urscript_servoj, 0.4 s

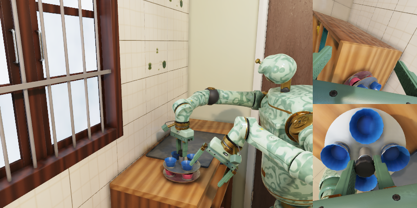R joints 107 -1 -95 67 -116 106 -9, 537 45 115, 0 -1 -100, 67 -74 0, 31. L joints 57 83 -35 141 98 -92 166, 441 313 164, 56 -8 -83, 82 -12 57, 110. Torso joints 262. Base. Camera 505 1149 609, 13 -96 -23, -99 -13 -1
servoj([1.8736, -0.0148, -1.6664, 1.1644, -2.0208, 1.8552, -0.1491]) # right
rq_move(184) # right
servoj([0.9954, 1.4483, -0.6159, 2.4658, 1.7041, -1.6134, 2.9016]) # left
rq_move(0) # left
set_torso([0.262])
set_base([0.000, 0.000, 0.0000])

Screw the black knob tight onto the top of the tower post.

servoj([1.8135, -0.0113, -1.5743, 1.1735, -2.1584, 1.9405, 0.7086]) # right
rq_move(198) # right
servoj([0.9933, 1.4511, -0.6160, 2.4664, 1.7019, -1.6088, 2.8997]) # left
set_base([0.000, 0.000, 0.0002])
